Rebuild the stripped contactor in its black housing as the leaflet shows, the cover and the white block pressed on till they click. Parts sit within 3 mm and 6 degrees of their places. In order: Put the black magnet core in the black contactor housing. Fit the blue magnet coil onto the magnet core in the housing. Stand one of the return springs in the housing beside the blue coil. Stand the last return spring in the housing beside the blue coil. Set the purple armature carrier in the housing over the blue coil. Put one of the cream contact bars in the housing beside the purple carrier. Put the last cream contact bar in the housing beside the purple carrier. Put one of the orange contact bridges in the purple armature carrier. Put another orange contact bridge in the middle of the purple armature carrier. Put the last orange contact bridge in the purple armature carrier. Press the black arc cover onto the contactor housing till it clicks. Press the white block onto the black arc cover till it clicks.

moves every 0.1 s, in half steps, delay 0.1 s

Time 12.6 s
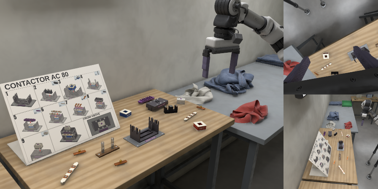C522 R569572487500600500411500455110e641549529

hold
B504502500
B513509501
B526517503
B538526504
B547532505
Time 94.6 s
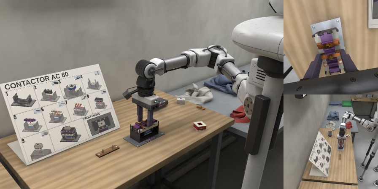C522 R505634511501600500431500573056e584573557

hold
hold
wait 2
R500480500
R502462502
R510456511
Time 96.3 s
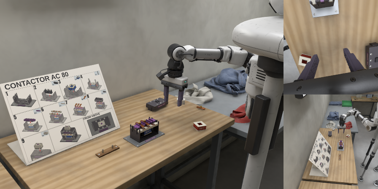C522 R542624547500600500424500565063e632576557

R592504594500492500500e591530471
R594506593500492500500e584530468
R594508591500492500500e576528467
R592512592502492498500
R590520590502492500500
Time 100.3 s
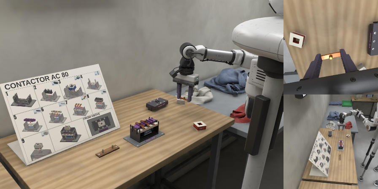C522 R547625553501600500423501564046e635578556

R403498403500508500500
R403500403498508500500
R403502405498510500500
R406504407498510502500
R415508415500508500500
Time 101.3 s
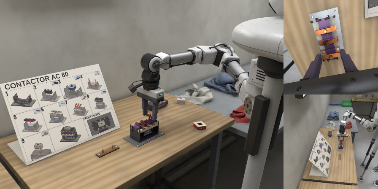C522 R511630516501600501431500572046e590572558

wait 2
R500500500
hold
R500502500
R500506500
R500510500
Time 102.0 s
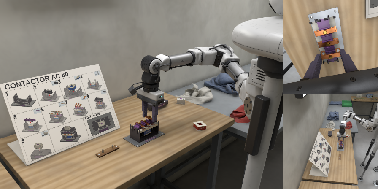C522 R510631516501600501431500572046e591572558

R500512500
R500512500
R500512500
R500508500
hold
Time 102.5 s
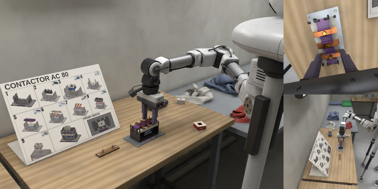C522 R510634516500600501431500572046e590574559

hold
R500502500498500500510
R500502500498500500508
hold
hold
hold
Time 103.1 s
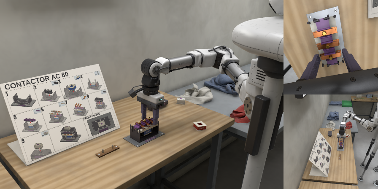C522 R510634516500600500431500572056e591574559

hold
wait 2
R500480500
R501460504
R503454518
R508462539500500500522e523496503
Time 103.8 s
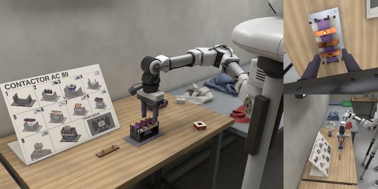C522 R510629516500600500431500572054e592571558

R513476579502498500500
R518486611500496500500
R523494630
R524498634500496500500
R524502636
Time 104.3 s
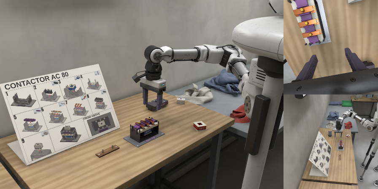C522 R515624540500600500430500571076e604574560

R522504638502496500500
R522508638
R524516634500496500500
R522530626500496500500
R518544613
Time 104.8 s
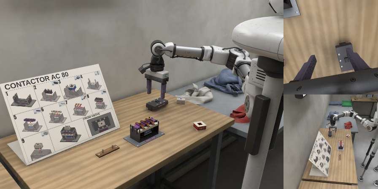C522 R521627574500600499427501569076e610578561

R511552575502498500500
R505550538
R499532510
hold
hold
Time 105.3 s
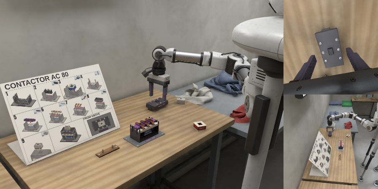C522 R523637587501600500426501568076e610583562

hold
R500520500
R500538500500500502500
R500546498
R500538498
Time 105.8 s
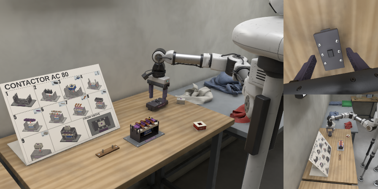C522 R523642587500600500426500568076e610586562

R498522500
hold
R500500500
R502500500500500500470
hold
R500500500
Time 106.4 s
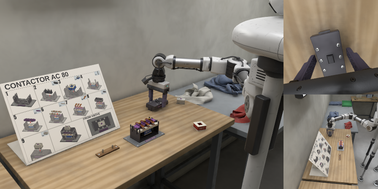C522 R523645587500600500426500568076e611588562

hold
hold
hold
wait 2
R500480498
R499454496
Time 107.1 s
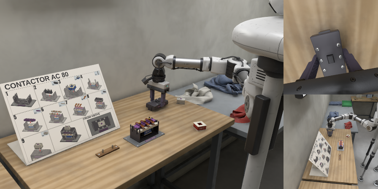C522 R523645587500600500426500568057e610587562

R495424480
R490410461
R483418428500502500500
R477436400
R473458383500504498500
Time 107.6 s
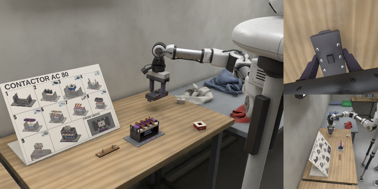C522 R520627577499600500427499568057e610577561

R472472377
R472484375498504500500
R472490375
R471494373498504500500e457490496
R471498373e449492495
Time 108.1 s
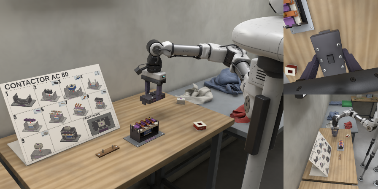C522 R513622546500600501429499570057e602572560

R471502373498504500500
R472504377
R476508390
R479514410500502500500
R488524445
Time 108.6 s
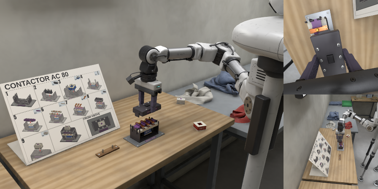C522 R507623516500600500431500572057e587569557

R494530475
R499522494498500500500
hold
hold
hold
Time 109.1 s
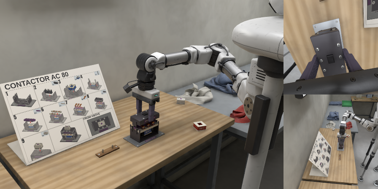C522 R505627511500600500431500573057e584571557

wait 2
R500502500
R500506500
R500510500
R500510500
R500510500
R500512500
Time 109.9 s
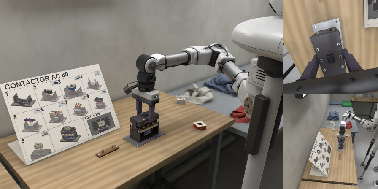C522 R505629511500600500431500573057e584572557

R500512500
R500510500
hold
hold
R500508500
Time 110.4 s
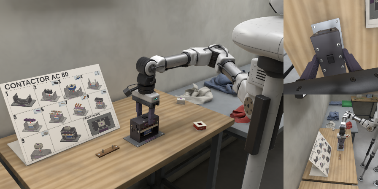C522 R505631511500600500431500573057e584573557

R500514500
R500518500
R500522500
R500522500
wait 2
R500514500
R500506500
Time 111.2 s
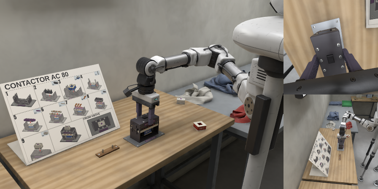C522 R505631511500600500431499573057e584573557

R500502500
R500498500
hold
hold
R500498500500500500510
R500498500500500500509
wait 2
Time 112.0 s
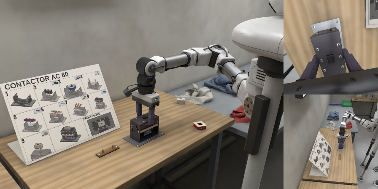C522 R505631511500600500431499573066e584572557

hold
hold
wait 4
R500480500
R500462502
R505452509500504500500
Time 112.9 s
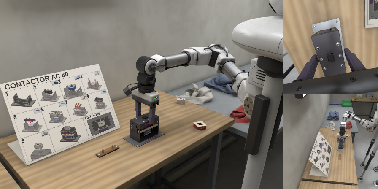C522 R505627511500600500431499573066e585571557

R514458524500510500480
R530470554500518500500
R547482584500526500500
R560492605500532500500
R563496614500534500500
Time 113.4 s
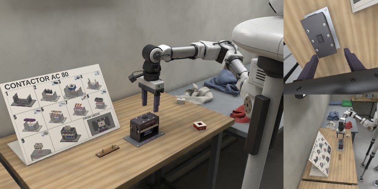C522 R514621526499600500445499583051e599568558

R563498616500534500500
R564500618500532498500
R566502618500532498500
R566502618500532500500
R566504618502534500500
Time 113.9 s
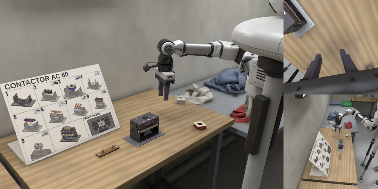C522 R530621556500600499470500595046e621570558

R564506618502532500500e555516492
R563510616500532500500
R563512616500532500500
R563518616500534500500
R561528612502534500500
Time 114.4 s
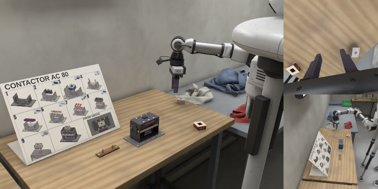C522 R546623585499600499499501600046e632574556

R555548599502530500500
R544560581502526500500
R528564551500516498500
R512554525500508500500
R501532506
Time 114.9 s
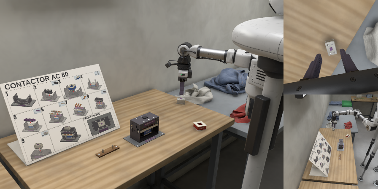C522 R556636602500600499517501599046e635581557

R500512500502500500500
hold
hold
hold
R498520498500498500500
R497540496500494500500
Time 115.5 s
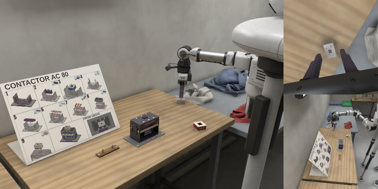C522 R556638602500600500517500599046e635582557

R497548496
R500540498
R500522500
hold
hold
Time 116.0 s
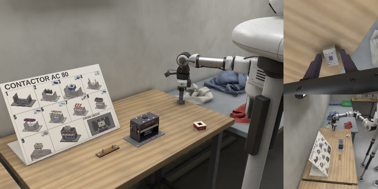C522 R555647602500600500515500599046e635586557

R500500500500500500470
hold
R500502500
hold
hold
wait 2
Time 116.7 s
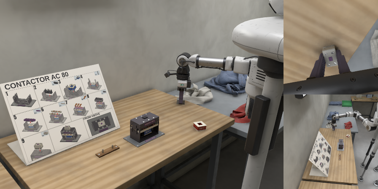C522 R555647602500600500515500599027e635586557

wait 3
R500476500
R497448496500498500500
R489414481500494500500
R478400461500488500500
R462408431500478500500
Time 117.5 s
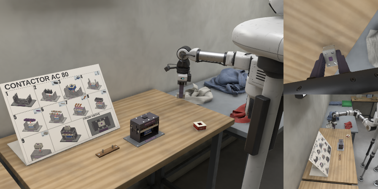C522 R553633598500600500511500599027e634578557

R450430406500472500500
R439452390500468500500
R437468384498468498500
R434480380498468498500
R434486380498466500500
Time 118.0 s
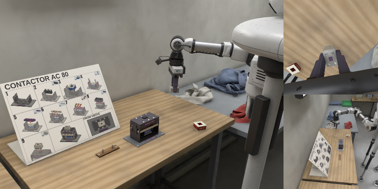C522 R539621572501600500484500599027e628571557

R434490380500466500500
R434494380500468500500e435496511
R432496379498468500500
R432498381498468500500
R434500380498466500500
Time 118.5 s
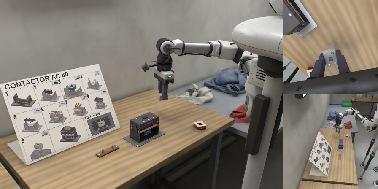C522 R522619542500600500457500590027e611569559

R434502380500466500500
R437504384500466500500
R440508392500468500500
R453514416498476500500
R470516444498482502500
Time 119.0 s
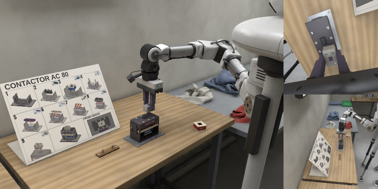C522 R507621514501600501434500575027e587567556

R486512474
hold
R498500500500500500500
hold
hold
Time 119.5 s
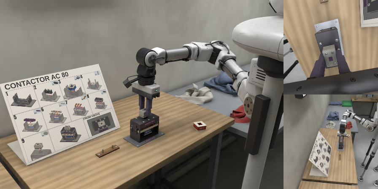C522 R505622511500600500431500573027e584568556

R500502502
R500504502
R500508500
R500510500
R500512500
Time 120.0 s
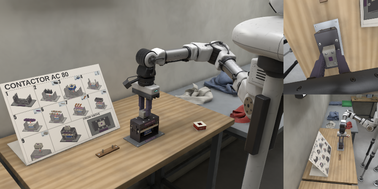C522 R505624511500600500431500573027e584569556

R500510500
R500506500
R500504500
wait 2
R500508500
R500512500
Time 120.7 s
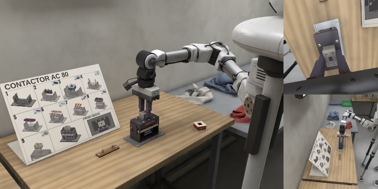C522 R505625511500600500431500573027e584569556

R500518500
R500522500
R500524500
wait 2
R500528500
R500532500
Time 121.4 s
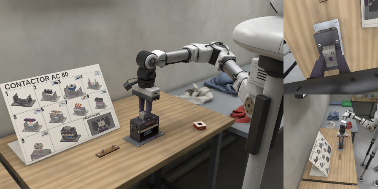C522 R505625511499600501431499573027e584569556

hold
hold
R500518500
R500508500
R500502500
R498500500
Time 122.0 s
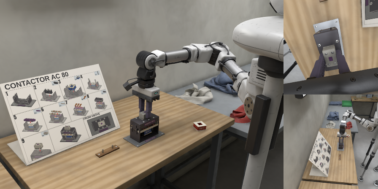C522 R505625511500600500431500573027e584570556

R498498500
hold
hold
R498498500500500500510
R498498500500500500509
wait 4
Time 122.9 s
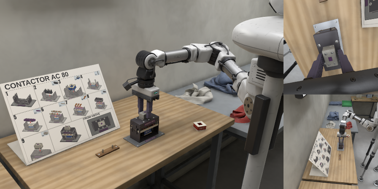C522 R505625511500600500431500573036e584569556

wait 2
R502484500
R502464500
R500436500
R502418500500500500540
R512414496500500500540
R523426495500500500540
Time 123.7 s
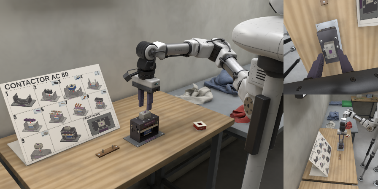C522 R506611511500600500431500573036e586562554

R531456491500500500540
R533484489500500500540
R521500493500500498540
R510502497500500498540
R500502500500500500540
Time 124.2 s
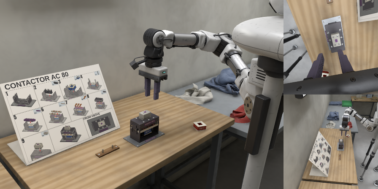C522 R512603509500600500431500572041e590559554

R500502500500500500532
R500500500
hold
hold
hold
